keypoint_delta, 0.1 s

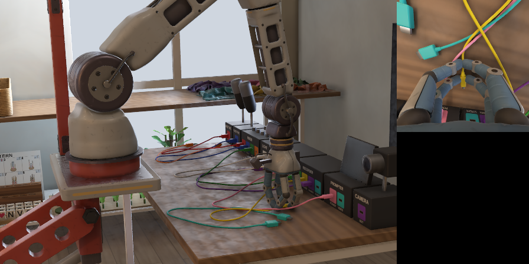R 198 514 1558, 1 100 0, -50 0 87, 0, tips 19 -6 144, 18 5 144, -18 11 146, -18 -11 146. Base. Camera 527, -1 20 98, 100 3 0

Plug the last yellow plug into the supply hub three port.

R500501500502500496498500504t500513493i500481490m500474487r500525487 B500500500
